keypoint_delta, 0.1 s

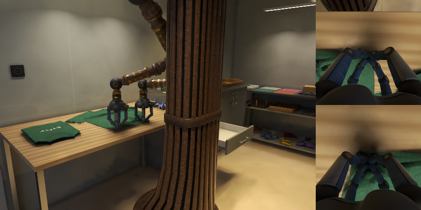R -109 500 1660, 0 100 0, -100 0 -2, 7, tips 0 -14 174, 12 0 173, 0 12 172, -13 0 173. L -272 470 1451, 0 100 0, 2 0 -100, 7, tips 0 13 173, 12 1 172, 0 -14 173, -13 0 172. Base. Camera 1319, 0 22 98, 100 0 0

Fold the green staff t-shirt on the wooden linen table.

R506489506493499499508499499t500520487i470500477m500470477r530500478 L500499500499501507499501492t500481487i471499476m500530476r529500477 B500500500
